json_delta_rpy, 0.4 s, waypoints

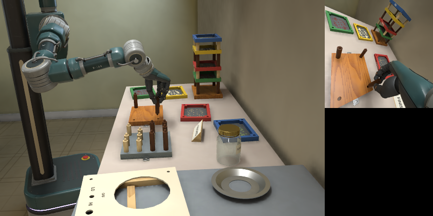R 387 -507 95, 1 0 -100, 89 45 1, 5, tips 15 38 124, 25 59 125, 6 57 125, -10 42 56, -22 42 51. Base. Camera 56 -1616 469, 29 90 -33, 95 -32 -4

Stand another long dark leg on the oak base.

{"arm": {"position": {"x": 2.3, "y": -1.5, "z": -13.1}, "grip": 0.00, "thumb": {"thumb_x": 2.2, "thumb_y": 22.4, "thumb_z": -9.8}, "index": {"index_x": -3.3, "index_y": -12.3, "index_z": -4.9}, "middle": {"middle_x": -0.4, "middle_y": -9.6, "middle_z": -5.0}, "ring": {"ring_x": -0.1, "ring_y": -0.2, "ring_z": 0.3}, "little": {"little_x": 0.3, "little_y": 0.0, "little_z": -0.1}}}
